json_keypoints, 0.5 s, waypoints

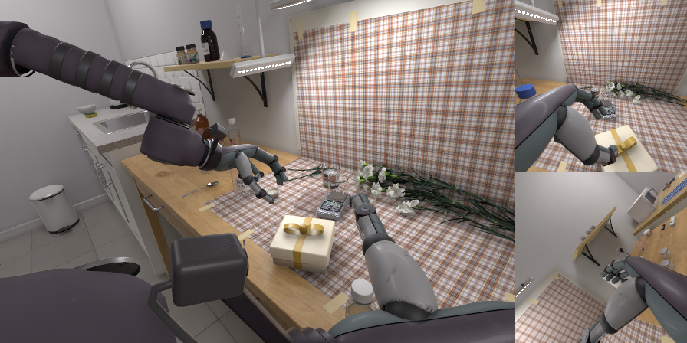R 592 -189 313, 84 55 2, 54 -84 2, 114, tips 15 -24 137, 21 109 141, 4 109 141, -13 110 136, -28 111 118. L 636 178 167, 46 -43 -77, -78 -62 -11, 57, tips 15 -6 140, 24 -78 141, 6 -78 141, -9 -32 70, -22 -32 62. Camera 393 -282 451, 37 83 -42, 88 -46 -13
{"right": {"points": [491.1, -254.2, 310.5, 555.2, -132.6, 311.7, 628.3, -245.1, 314.7], "thumb": [15.1, -24.4, 137.4], "index": [21.1, 109.2, 140.6], "middle": [3.9, 109.5, 140.5], "ring": [-12.6, 110.0, 135.9], "little": [-28.1, 111.1, 118.2]}, "left": {"points": [580.7, 230.1, 260.0, 606.0, 154.1, 162.7, 665.6, 201.7, 171.3], "thumb": [15.1, -6.1, 139.6], "index": [23.7, -77.7, 140.6], "middle": [6.2, -78.1, 140.7], "ring": [-8.7, -32.0, 69.9], "little": [-22.1, -32.2, 62.4]}}

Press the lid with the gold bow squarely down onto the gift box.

{"right": {"points": [491.6, -254.0, 310.1, 555.7, -132.4, 311.4, 628.7, -245.0, 314.4]}, "left": {"points": [572.0, 243.5, 274.0, 595.7, 166.4, 176.6, 657.8, 215.7, 185.3], "thumb": [15.1, -4.6, 139.6], "index": [23.7, -79.1, 140.6], "middle": [6.2, -79.2, 140.7], "ring": [-8.7, -32.0, 70.1], "little": [-22.2, -32.2, 62.5]}}
